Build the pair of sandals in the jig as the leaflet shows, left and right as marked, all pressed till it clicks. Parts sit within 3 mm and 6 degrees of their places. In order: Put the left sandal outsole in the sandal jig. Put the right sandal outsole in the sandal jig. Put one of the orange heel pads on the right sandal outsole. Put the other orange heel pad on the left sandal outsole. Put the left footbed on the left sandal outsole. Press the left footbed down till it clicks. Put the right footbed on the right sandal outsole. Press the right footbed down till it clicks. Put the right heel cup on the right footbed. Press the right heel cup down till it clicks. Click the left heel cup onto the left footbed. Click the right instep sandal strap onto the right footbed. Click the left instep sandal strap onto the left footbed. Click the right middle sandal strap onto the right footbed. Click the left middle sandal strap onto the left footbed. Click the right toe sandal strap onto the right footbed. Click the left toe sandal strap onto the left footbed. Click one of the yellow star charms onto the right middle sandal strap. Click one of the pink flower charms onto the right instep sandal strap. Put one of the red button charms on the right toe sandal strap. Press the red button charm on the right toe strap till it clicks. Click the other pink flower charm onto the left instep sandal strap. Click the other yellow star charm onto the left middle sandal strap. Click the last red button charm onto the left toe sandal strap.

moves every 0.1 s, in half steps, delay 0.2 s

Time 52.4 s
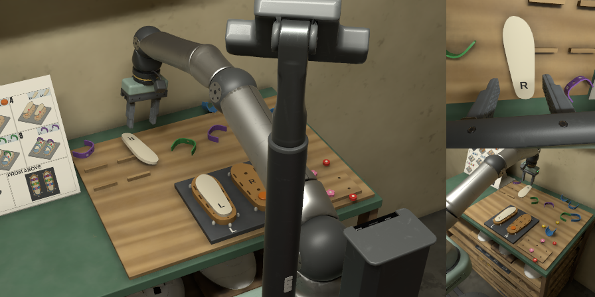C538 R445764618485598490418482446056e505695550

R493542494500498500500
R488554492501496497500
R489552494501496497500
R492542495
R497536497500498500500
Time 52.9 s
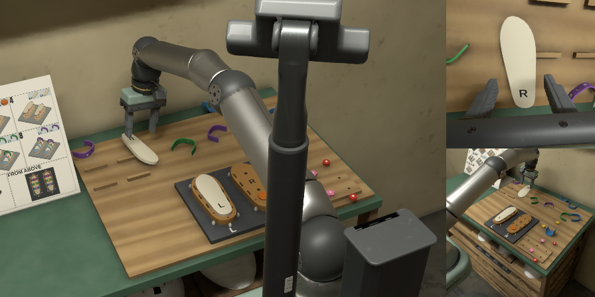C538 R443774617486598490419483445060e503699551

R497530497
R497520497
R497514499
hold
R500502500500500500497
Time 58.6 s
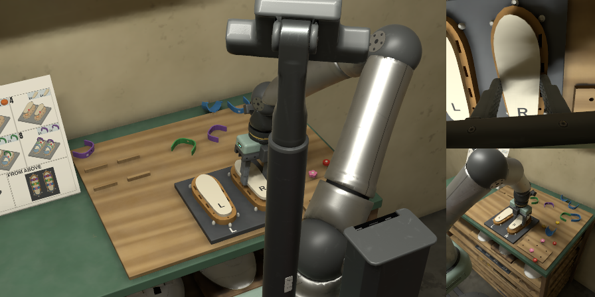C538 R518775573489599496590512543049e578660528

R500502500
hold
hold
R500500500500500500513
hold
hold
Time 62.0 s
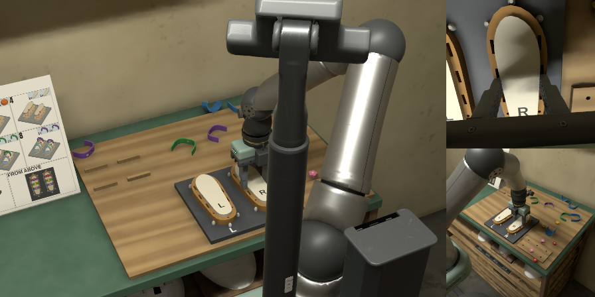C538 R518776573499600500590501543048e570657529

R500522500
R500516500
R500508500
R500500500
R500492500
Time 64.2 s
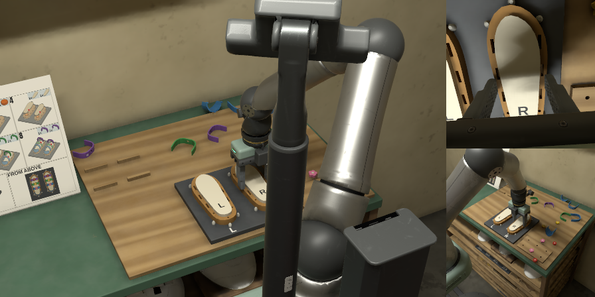C538 R518773573500600501590500543062e570655526

R518498512489544498500
R524498517484562498505
R527500520482572498500
R528500521481578501500
R529498521480578504500
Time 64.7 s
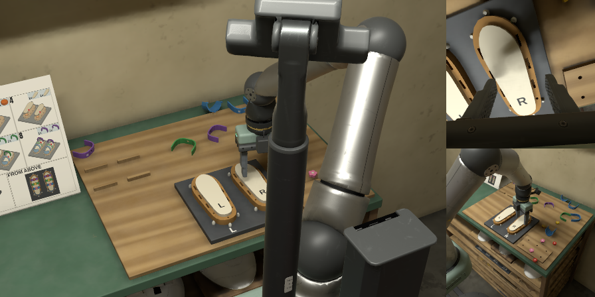C538 R522770576500600491600501506067e570656528

R530498523481578507500
R529498521483578511500
R529500521484578513500
R529498521486578514500
R529498521489578515500
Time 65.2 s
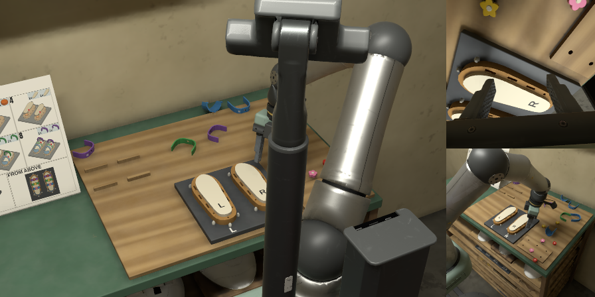C538 R530769582482596479577501436067e576660529

R530498523492578518500
R530500523495578519500
R529498521497576520500
R528498521502576521500
R528498521504578520500
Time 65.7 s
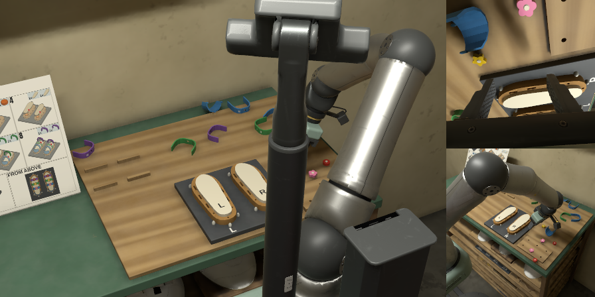C538 R538769588455589495512500401067e587660522

R529498521505578519500
R529498521509578518500
R529498521511576517500
R529498521514576514500
R527498520515570511500
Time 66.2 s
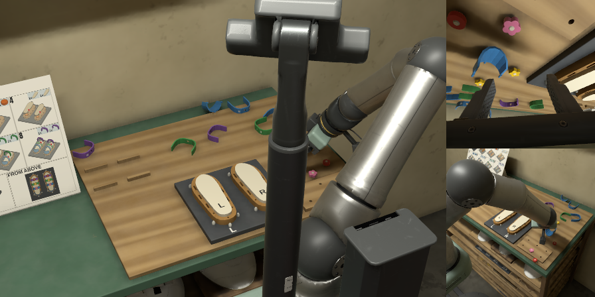C538 R546768594451579536441500419067e597659510

R520498514512552508500
R514498509508534503500
R506500504504516500500
hold
R501500502
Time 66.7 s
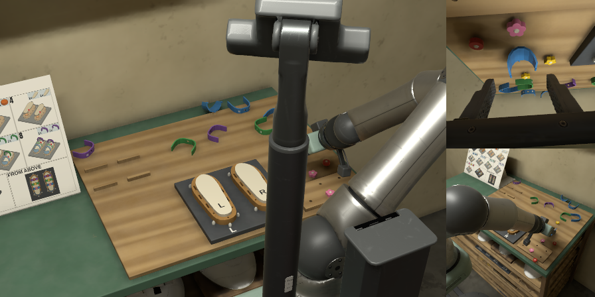C538 R551768598470571564410500457067e607665506

R499500503500500500500
hold
R496502501501500497500
R493506503503500492500
R488512507505500485500
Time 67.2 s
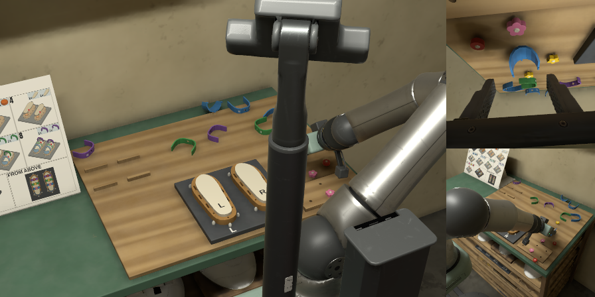C538 R551768598471570565409501458067e607665506

R487518510507498480500
R485518510509498479500
R485516510508500482500
R488514509506500487500
R493510509503500492500
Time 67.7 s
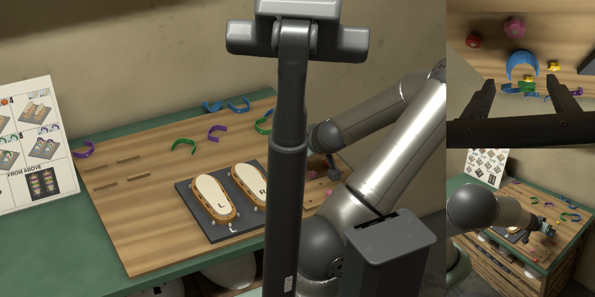C538 R548772600480570569411517458067e603667515

R498512511
R496518519
R495522521
R495520519
R497514514
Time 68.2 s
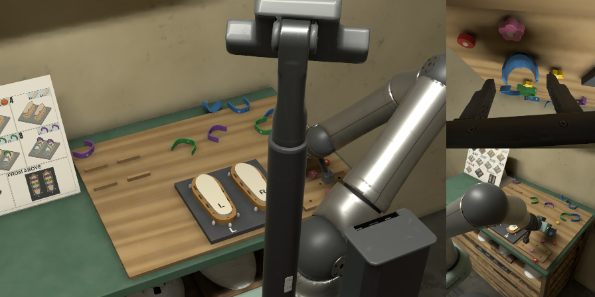C538 R546776604484569570412522458067e602671521

R499508509
R500504504
R499502503500500500460
R500500500500500500460
R500500500500500500460
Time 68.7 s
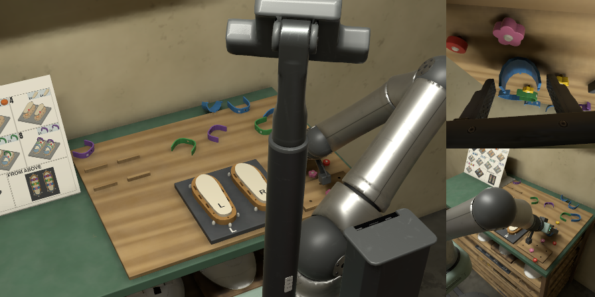C538 R545779607484569570412522458067e601673523

R500500500500500500490
R500500500500500500490
R500500500500500500490
R500500500500500500490
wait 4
R500478500
R499458498
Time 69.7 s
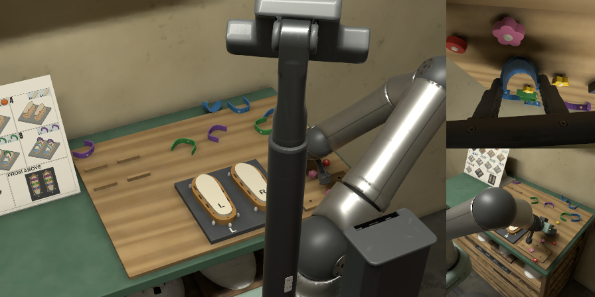C538 R545779607484569570412522458046e601673523

R496464491492502497500
R496480489484506493500e428438496
R493488488483508489500e415440503
R492492486483508489500
R492492486482508492500
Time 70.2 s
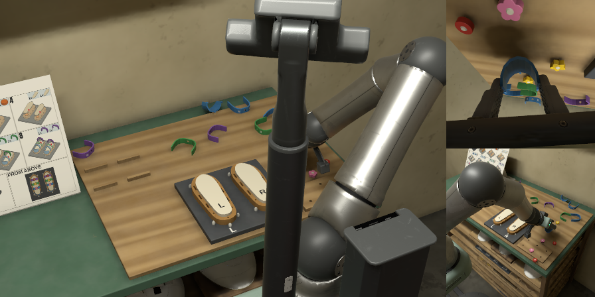C538 R545771605490575565412523459046e587659520

R494492485482510492500
R494490485482510492500
R494490485482508492500e411470492
R495488487484508493500
R495488487483510494500
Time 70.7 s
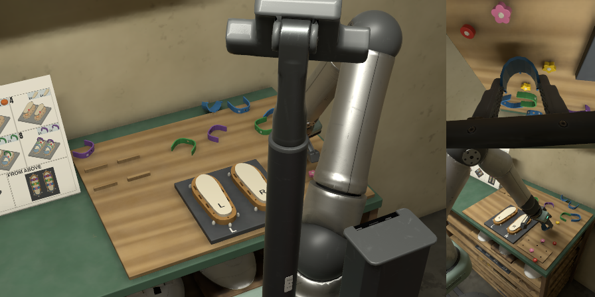C538 R543769601501585552410524463046e561647519

R492492484481510495500
R491494482479510495500e526508505
R492492484479510495500e529510508
R492492484479510495500
R493490481476512494500
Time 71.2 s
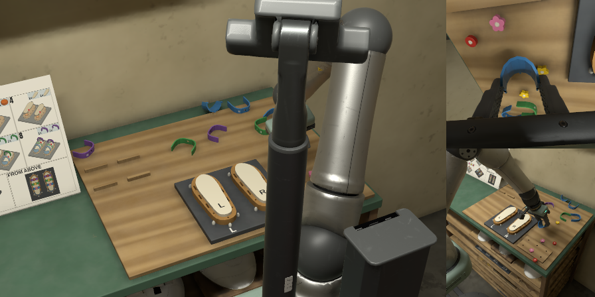C538 R541766597510593536408523467046e562647519

R487482471463520493500
R479474457443528492500
R473470448431534494500e526554561
R473470446429536500500e550580575
R478470449431538503500e564596576
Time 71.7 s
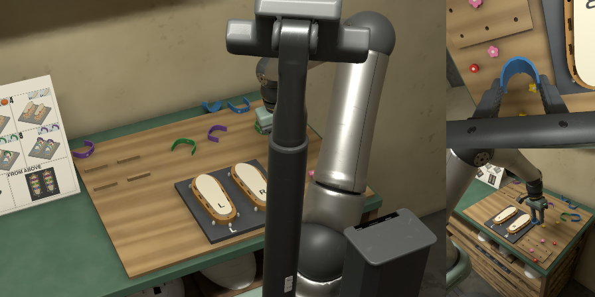C538 R536760587519598492404517479046e565654527

R480468448431540505500e549592565
R479468446431542510500
R476470449433542515500
R478474455440540517500e545570528
R482478460446536517500e583606521
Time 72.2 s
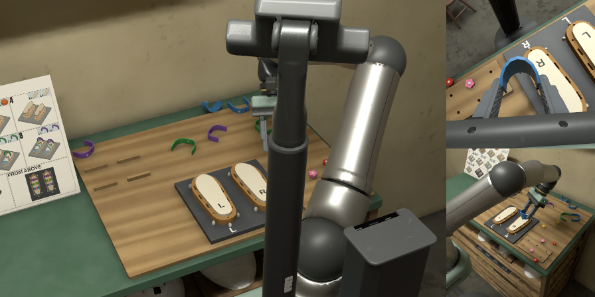C538 R530751573498573431400505508046e577675542

R486480465456530513500e601632512
R491486476468522510500e584624502
R494492485479514508500e552588497
R497498493e523542498
hold
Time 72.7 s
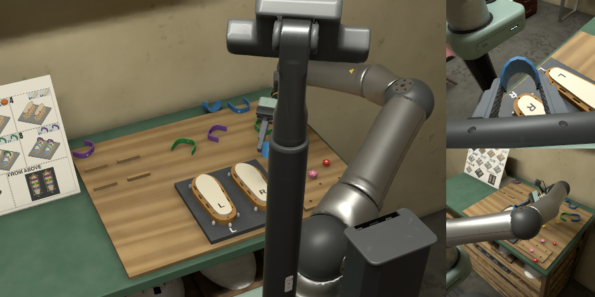C538 R527746564472542414405500531046e597703545

hold
hold
hold
R500478500e506506498
R500460500e507508497
R501476497502494499500e501506502
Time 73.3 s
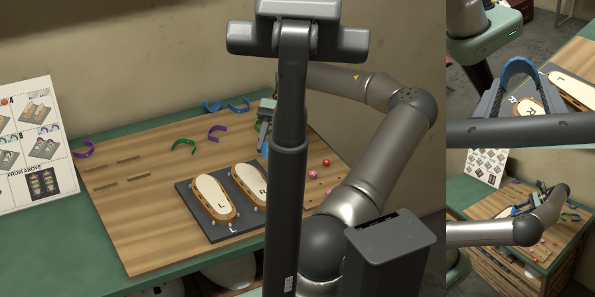C538 R526746564472542414405501531046e598704545

R499506496506484498500e487506511
R495534493514468497500
R494554490522454496500
R492566486527444498500
R492572486530440501500e453480523
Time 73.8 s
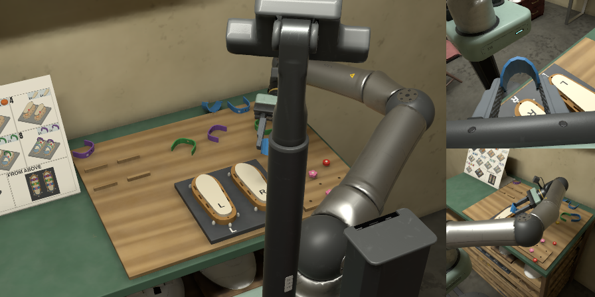C538 R526746563488549414401500515046e593707549

R493572488529442504500e450454515
R494568490526450505500e458452508
R495560493517466504500e468470506
R499548496508482503500e484490504
R499526498503492503500e493504505
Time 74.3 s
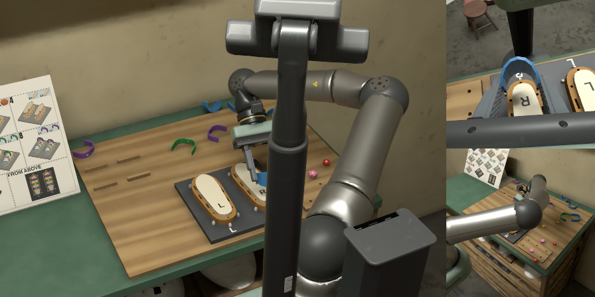C538 R524765559526568432407501464046e581699553

R500508500
hold
R500500500
hold
R502506499502500499500
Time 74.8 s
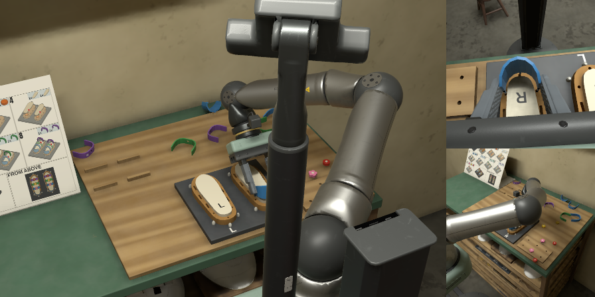C538 R524770559529570435409500459049e581700553

R503512501502498499500
R503516501502498499500
R500514500
R499510498
R500508500
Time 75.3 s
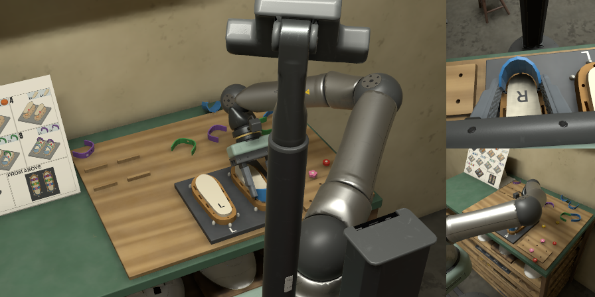C538 R525773559530571436409501458050e580701553

R500506500
hold
hold
hold
R500500500500500500513
hold
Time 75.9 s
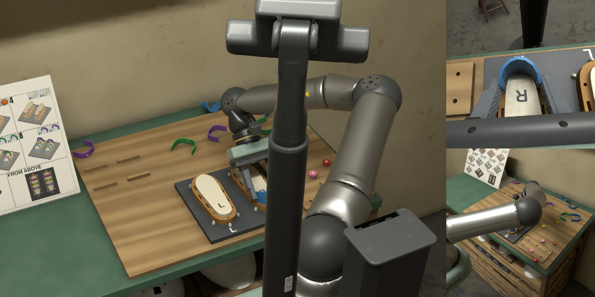C538 R524774559530571436409501458050e580702554

hold
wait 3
R500498500497500499500
R501496502495498498500
R501498502496498500500
R500500500498500501460
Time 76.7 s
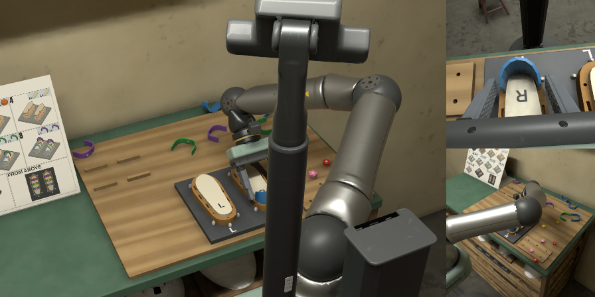C538 R525774559531570435409501458063e580702554

R502500499500500500460
R500500500500500500460
R500500500500500500490
R500500500500500500490
R500500500500500500490
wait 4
R500502500
R500506500
R500512500503500501500
R500518500
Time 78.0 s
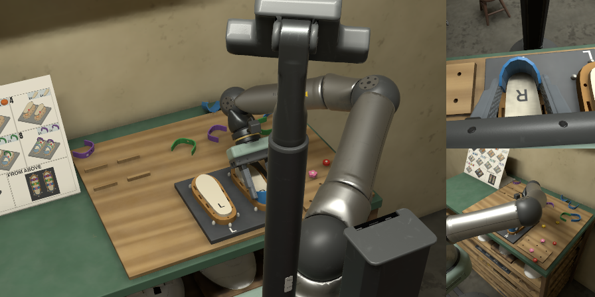C538 R525774559531569435409500458049e579702554

R500520500503500503500
R500522500
hold
R500520500
R500514500
